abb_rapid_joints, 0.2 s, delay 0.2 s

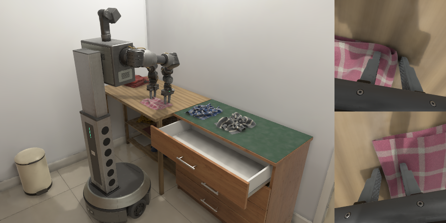R joints 79 2 -122 63 -58 8 68, 548 -88 795, -6 1 -100, -100 6 6, 35. L joints 80 1 -126 61 -55 10 63, 556 96 794, -6 0 -100, 100 -5 -6, 35. Torso joints 807. Base. Camera -1018 -1521 1670, 67 61 -41, 67 -74 -2
T_ROB_R: MoveAbsJ [79.1,1.6,-121.9,62.5,-57.5,7.6,68.5], vmax, fine, tool0;
T_ROB_R: g_MoveTo 34.8;
T_ROB_L: MoveAbsJ [80.3,1.0,-125.6,61.4,-55.2,10.3,62.8], vmax, fine, tool0;
T_ROB_L: g_MoveTo 34.7;
Set_torso [807.5];
Set_base [0.0,0.0,0.0];

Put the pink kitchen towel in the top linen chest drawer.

T_ROB_R: MoveAbsJ [78.8,1.5,-122.0,62.3,-57.4,7.6,68.3], vmax, fine, tool0;
T_ROB_R: g_MoveTo 30.9;
T_ROB_L: MoveAbsJ [80.0,0.9,-125.7,61.4,-55.1,10.2,62.8], vmax, fine, tool0;
T_ROB_L: g_MoveTo 30.6;
